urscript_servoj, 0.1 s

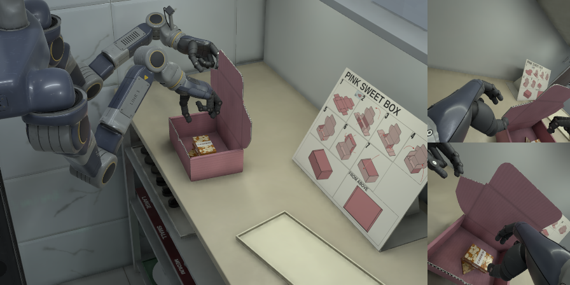R joints -65 44 23 90 -44 -93 27, 475 104 144, 10 0 -100, 100 -2 10, 51, tips 15 14 124, 24 79 125, 7 80 125, -10 40 65, -22 39 59. L joints 55 50 -32 63 92 -83 4, 570 316 181, 0 -91 -42, -100 0 0, 36, tips 15 -21 124, 23 -72 125, 6 -72 125, -10 -40 67, -22 -39 59. Torso joints 602. Base. Camera 45 -1293 984, 27 80 -54, 95 -32 0
servoj([-1.1340, 0.7709, 0.3981, 1.5675, -0.7643, -1.6189, 0.4685]) # right
rq_move(120) # right
set_thumb([0.015, 0.014, 0.124]) # right
set_index([0.024, 0.079, 0.125]) # right
set_middle([0.007, 0.080, 0.125]) # right
set_ring([-0.010, 0.040, 0.065]) # right
set_little([-0.022, 0.039, 0.059]) # right
servoj([0.9605, 0.8643, -0.5593, 1.1032, 1.6039, -1.4457, 0.0779]) # left
rq_move(159) # left
set_thumb([0.015, -0.021, 0.124]) # left
set_index([0.023, -0.072, 0.125]) # left
set_middle([0.006, -0.072, 0.125]) # left
set_ring([-0.010, -0.040, 0.067]) # left
set_little([-0.022, -0.039, 0.059]) # left
set_torso([0.602])
set_base([0.000, 0.000, 0.0000])

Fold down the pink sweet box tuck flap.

servoj([-1.1410, 0.8201, 0.3296, 1.6425, -0.8376, -1.6672, 0.4265]) # right
set_index([0.024, 0.080, 0.125]) # right
set_middle([0.006, 0.079, 0.125]) # right
set_little([-0.021, 0.039, 0.059]) # right
servoj([0.9596, 0.8650, -0.5595, 1.1014, 1.6037, -1.4449, 0.0773]) # left
rq_move(160) # left
set_index([0.023, -0.072, 0.126]) # left
set_little([-0.021, -0.039, 0.059]) # left
